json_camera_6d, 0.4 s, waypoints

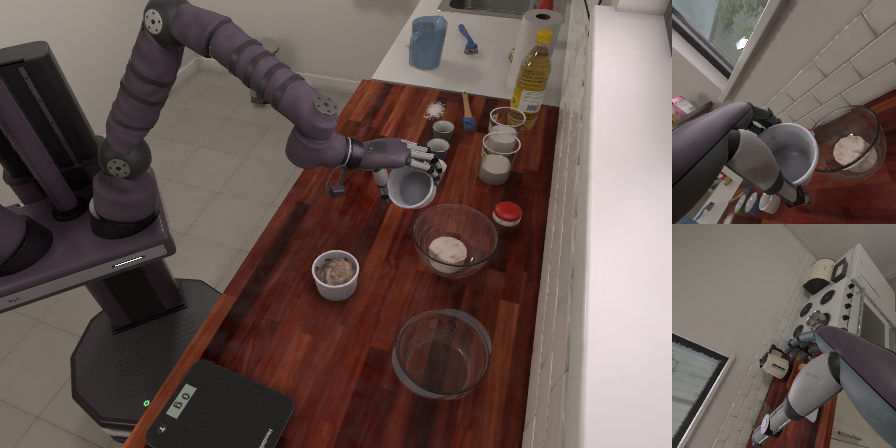R -556 9 641, 100 0 1, 1 84 -54, 114, tips 15 -24 137, 21 109 141, 4 109 141, -13 110 136, -28 111 118. L 158 -74 984, 53 48 70, -84 37 39, 91, tips 15 9 141, 21 -97 141, 4 -98 141, -13 -93 136, -28 -98 121. Camera 837, -5 -68 -73
{"right": {"position": [-0.556, 0.009, 0.641], "rotation": [0.003, -0.542, -0.840, 0.008, 0.840, -0.542], "gripper": 0.114, "thumb": [0.015, -0.024, 0.137], "index": [0.021, 0.109, 0.141], "middle": [0.004, 0.109, 0.141], "ring": [-0.013, 0.110, 0.136], "little": [-0.028, 0.111, 0.118]}, "left": {"position": [0.158, -0.074, 0.984], "rotation": [0.074, 0.798, -0.599, -0.843, 0.371, 0.390], "gripper": 0.091, "thumb": [0.015, 0.009, 0.141], "index": [0.021, -0.097, 0.141], "middle": [0.004, -0.098, 0.141], "ring": [-0.013, -0.093, 0.136], "little": [-0.028, -0.098, 0.121]}}

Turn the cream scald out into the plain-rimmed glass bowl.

{"right": {"position": [-0.556, 0.009, 0.641], "rotation": [0.002, -0.543, -0.840, 0.008, 0.840, -0.542], "gripper": 0.114, "thumb": [0.015, -0.024, 0.137], "index": [0.021, 0.109, 0.141], "middle": [0.004, 0.109, 0.141], "ring": [-0.013, 0.110, 0.136], "little": [-0.028, 0.111, 0.118]}, "left": {"position": [0.095, -0.057, 1.003], "rotation": [0.360, 0.469, -0.806, -0.820, 0.571, -0.034], "gripper": 0.075, "thumb": [0.015, -0.013, 0.144], "index": [0.020, -0.079, 0.141], "middle": [0.004, -0.089, 0.140], "ring": [-0.012, -0.091, 0.136], "little": [-0.028, -0.098, 0.121]}}
